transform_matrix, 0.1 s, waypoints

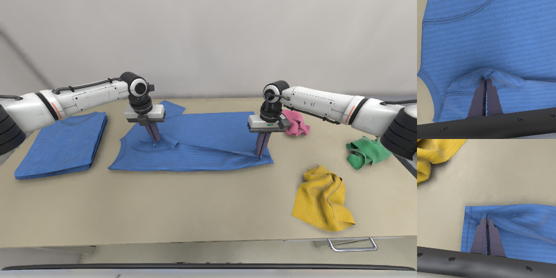R 517 -212 841, -19 0 -98, -2 100 0, 4. L 578 227 860, 4 0 -100, 1 -100 0, 4. Base. Head 0 50. Camera 147 0 1366, 64 0 -77, 0 -100 0
right matrix: -0.982 -0.018 -0.189 0.517 -0.017 1.000 -0.005 -0.212 0.189 -0.002 -0.982 0.841; gripper: 0.004
left matrix: 0.999 0.014 0.035 0.578 0.014 -1.000 0.003 0.227 0.035 -0.002 -0.999 0.860; gripper: 0.004
base: 0.000 0.000 0.000
head: 0.001 0.874

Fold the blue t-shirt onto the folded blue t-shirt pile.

right matrix: -0.981 -0.019 -0.191 0.521 -0.017 1.000 -0.010 -0.212 0.192 -0.007 -0.981 0.834; gripper: 0.001
left matrix: 0.999 0.014 0.043 0.588 0.014 -1.000 0.003 0.227 0.043 -0.003 -0.999 0.843; gripper: 0.001
head: -0.004 0.872
